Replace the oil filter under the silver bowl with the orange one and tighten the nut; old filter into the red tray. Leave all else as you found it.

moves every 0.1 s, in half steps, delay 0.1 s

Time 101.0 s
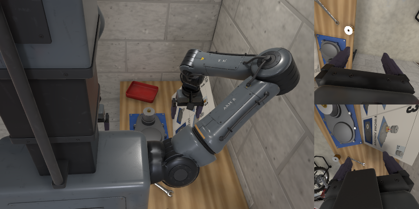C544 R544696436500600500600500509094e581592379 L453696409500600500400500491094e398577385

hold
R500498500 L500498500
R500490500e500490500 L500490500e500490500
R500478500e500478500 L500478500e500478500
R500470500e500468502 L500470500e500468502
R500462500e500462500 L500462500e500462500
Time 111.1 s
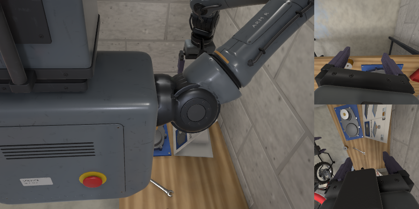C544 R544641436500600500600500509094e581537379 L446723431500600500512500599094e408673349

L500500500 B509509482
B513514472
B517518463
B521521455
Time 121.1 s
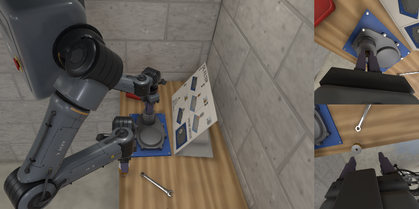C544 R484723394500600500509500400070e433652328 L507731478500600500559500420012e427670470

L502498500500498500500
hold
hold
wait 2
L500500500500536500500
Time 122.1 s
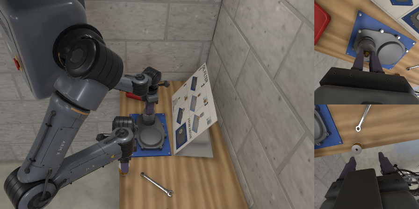C544 R484723394500600500509500400070e433652328 L508731478500600500523500403021e424671471

L500500502498606500500
L498500500500606500500
L500498500500606500500
L500500500498608500500
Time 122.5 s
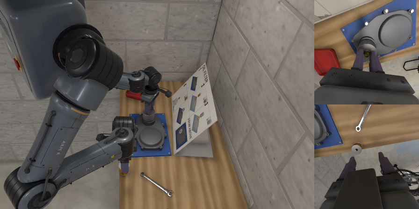C544 R484723394500600500509500400070e433652328 L508731478500600500443500417021e420672472

L500500500498608500500
L500500500500606500500
L500500500500606500500
L500500500498606500500
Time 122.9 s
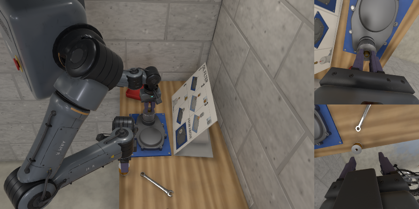C544 R484723394500600500509500400070e433652328 L508731478500600500403500477021e418673473

L500500500498606500500
L500500500498608500500
L500500500500608500500
L500500500500606500500
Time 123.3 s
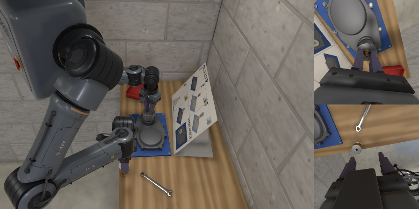C544 R484723394500600500509500400070e433652328 L508731478500600500417500556021e417673472

L500500500500606500500
L500500500500608500500
L500500500500606500500
L502500500498606500500
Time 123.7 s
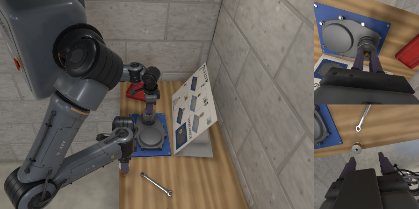C544 R484723394500600500509500400070e433652328 L507731478500600500497500600021e419672473

L500500498498608500500
L500500498500608500500e529492511
L500500500500606500500
L502498502500606500500
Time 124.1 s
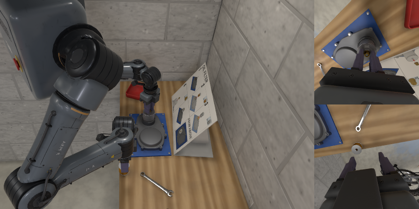C544 R484723394500600500509500400070e433652328 L507731478500600500572500570021e424671475

L500500500500608502500e520492512
L500500500500606502500e510496504
L498500500500606500500e502500500
L500500500500608500500e498502500
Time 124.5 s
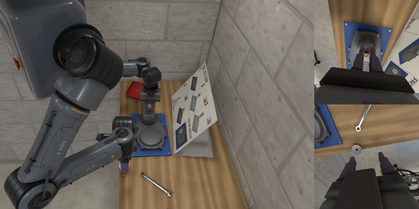C544 R484723394500600500509500400070e434652327 L508731478500600500600500494021e428669477

L500500500500608500500e498502500
L500500498500608500500e498500500
L500500500500608500500e498500500
L500500500500608500500e502500502
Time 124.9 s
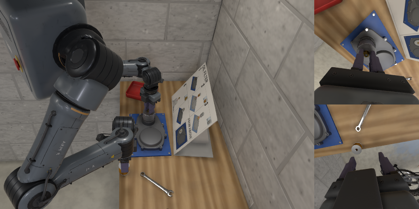C544 R484723394500600500509500400070e433652328 L508731478500600500563500422021e428669477

L500500500500606500500e502500502
L500500502500598500500e498500500
L500500500498582500500e500500500
L500500500498548500500
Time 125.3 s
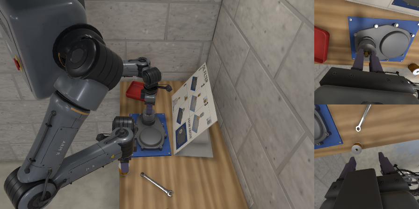C544 R484723394500600500509500400070e433652328 L508731478500600500488500401021e428669477

L500500500500516500500
L500500500
L500500500500500500479
hold
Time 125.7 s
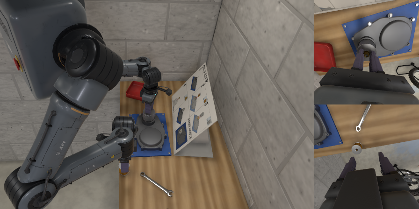C544 R484723394500600500509500400070e433652328 L507731478500600500466500406021e428669477

hold
hold
hold
hold
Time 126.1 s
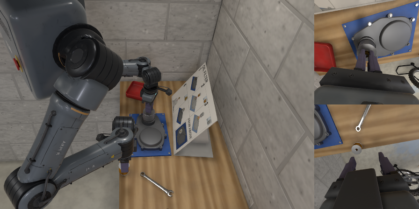C544 R484723394500600500509500400070e433652328 L508731478500600500466500406012e428669477

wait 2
L500500500500462500500
L500500500500424500500
L500500500500406500500
L500500500500398500500
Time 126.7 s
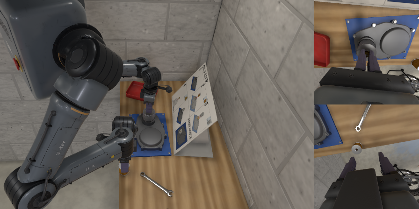C544 R484723394500600500509500400070e433652328 L508731478500600500494500400012e426670476

L500500500500394500500
L500500500500392500500
L500500500500392500500
L500500498500392500500
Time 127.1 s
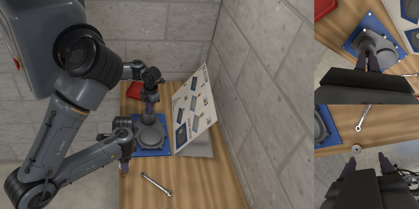C544 R484723394500600500509500400070e433652328 L508731478500600500569500427012e421672474

L500500498500392500500
L500500498500394502500
L500500498500394502500
L500500498500394500500
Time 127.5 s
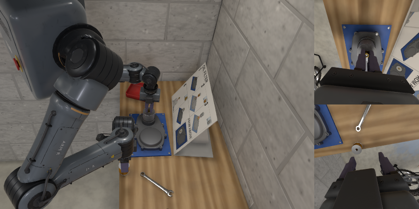C544 R484723395500600500509500400070e433652328 L507731478500600500600500492012e418672473

L502500498500394500500
L502500498500392500500
L502500498500392500500
L502500498500394500500
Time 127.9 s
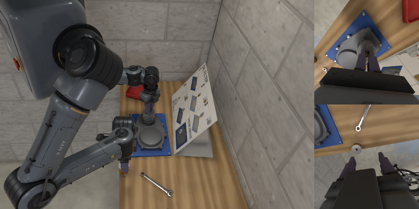C544 R484723394500600500509500400070e433652328 L507731478500600500565500576012e417673472

L502500498500394500500
L502500498500394500500
L502500500500394500500
L502500500500392500500
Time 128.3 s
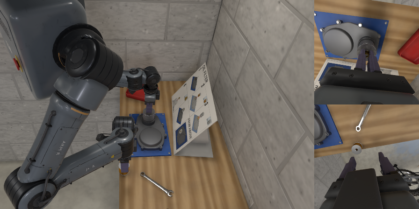C544 R484723394500600500509500400070e433652328 L507731478500600500488500599012e418672472

L502498500500392500500e527494497
L502498500500392500500
L502498500500394500500
L502498500500394500500
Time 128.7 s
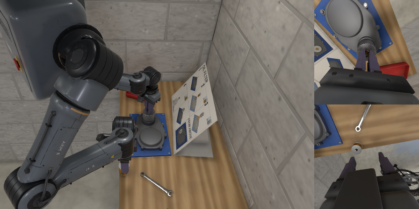C544 R484723394500600500509500400070e433652328 L507731478500600500418500558012e423671472

L502498500500394500500
L502498500500394500500e515494495
L502498500500392500500e502498498
L500498500500392500500e500500502
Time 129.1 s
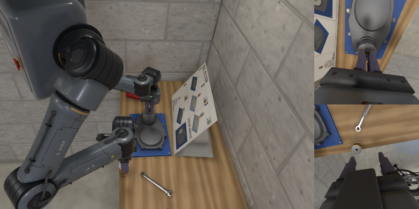C544 R484723394500600500509500400070e433652328 L507731478500600500402500479012e427670470

R500500500 L500498500500392500500e499502504
L500498500500392500500e502500502
L500498500500392500500e502498500
L500498500500392500500e500500502
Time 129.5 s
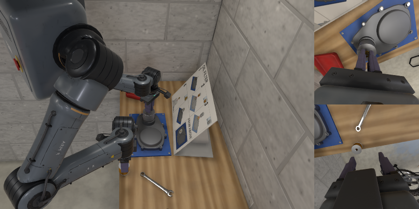C544 R484723394500600500509500400070e433652328 L508731478500600500441500419012e427670470

L500498500500394500500e497500504
L500498500500396500500e499500504
L500498500500402500500e502500502
L500498500500416500510e500500502
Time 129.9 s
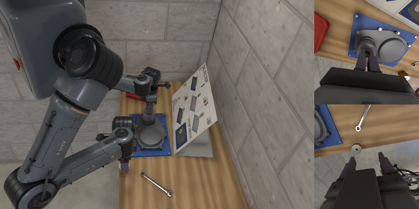C544 R484723394500600500509500400070e433652327 L508731478500600500530500404012e427670470

L500498500500450500509
hold
L500498498500498500500
hold
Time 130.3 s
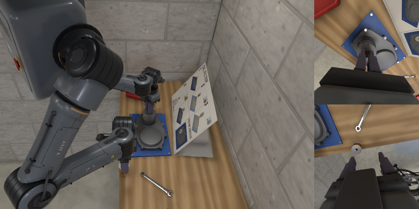C544 R484723394500600500509500400070e434652327 L508731478500600500565500424012e427670470

hold
hold
hold
L500502502500536500500
L500502502500574500500
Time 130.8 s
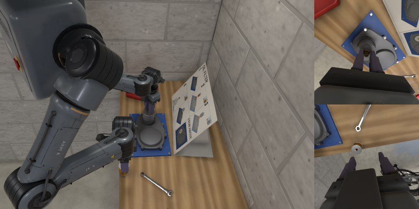C544 R484723394500600500509500400070e434652327 L508731478500600500565500424021e428670470

L498500500500594500500
L500500500500604500500
L500500500500606500500
L500500500500606500500
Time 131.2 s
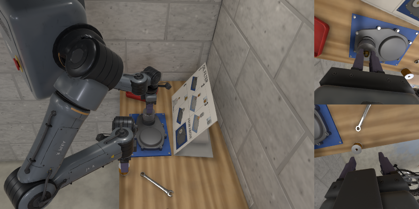C544 R484723394500600500509500400070e433652327 L508731478500600500502500400021e423671472

L498500500498608500500
L500500500498606500500
L500500500500606500500
L500500500500608500500
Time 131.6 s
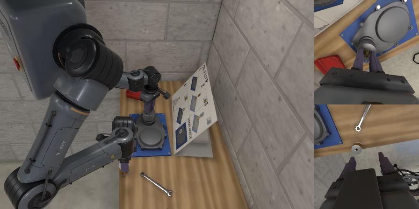C544 R484723394500600500509500400070e433652327 L508731478500600500428500431021e419672472

L500500500500608500500
L500500500498606500500
L500500500498606500500
L500500500500606500500
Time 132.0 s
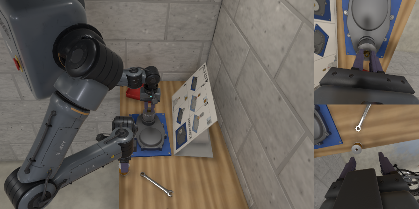C544 R484723394500600500509500400070e433652327 L508731478500600500400500497021e417673472

L500500500500606500500
L500500500500608500500
L500500500500608500500
L500500500498606500500
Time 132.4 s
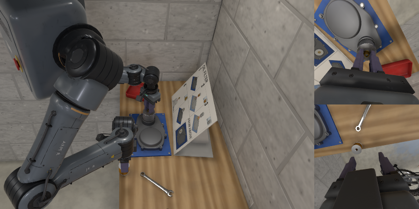C544 R484723394500600500509500400070e434652327 L507731478500600500430500572021e417673473

L502500500498606500500
L502500500500608500500
L500498500500608500500
L500500498500606500500
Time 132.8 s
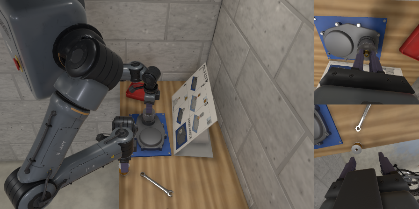C544 R484723394500600500509500400070e434652327 L508731478500600500517500598021e420672473

L500500500500606500500
L500500502500606500500e531490511
L500500500500606502500
L500498500500608500500e523492510
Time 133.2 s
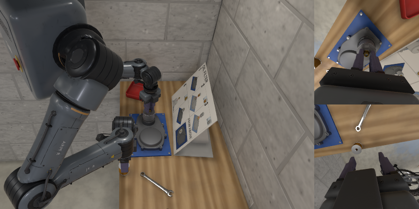C544 R484723394500600500509500400070e433652327 L507731478500600500584500554021e425671475

L500500498500608500500e506496503
L498502500500606500500e500498500
L500500500500606500500e502498500
L500500500500608500500e502500500
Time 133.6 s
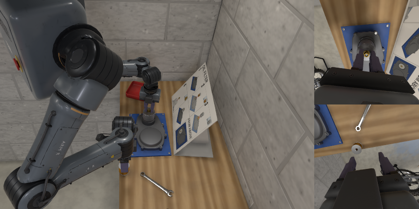C544 R484723394500600500509500400070e433652328 L507731478500600500596500474021e428670476

L500500498500608500500e500500498
L500500500500608500500e498500498
L500500500500608500500e498500500
L500500500500606500500e500498500
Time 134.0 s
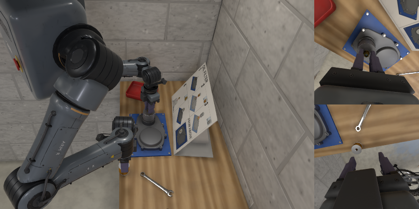C544 R484723394500600500509500400070e433652328 L508731478500600500545500411021e428670476

L500500500500598500500e500500500
L500500500500582500500e502498502
L500500500500548500500
L500500500500516500500
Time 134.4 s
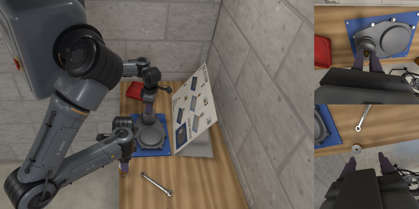C544 R484723394500600500509500400070e433652327 L508731478500600500480500402021e428669476

hold
L500500500500500500479
hold
hold
hold
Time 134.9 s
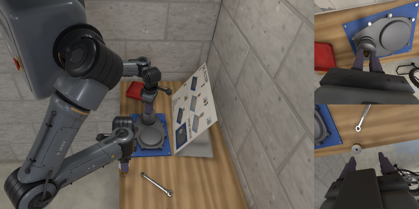C544 R484723394500600500509500400070e434652327 L508731478500600500466500406021e428669477

hold
hold
hold
hold
L500500500500462500500
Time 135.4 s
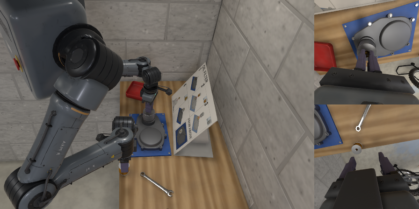C544 R484723394500600500509500400070e434652327 L508731478500600500466500406012e428669477

L500500500500424500500
L500500500500406500500
L500500500500396500500
L500500500500392500500
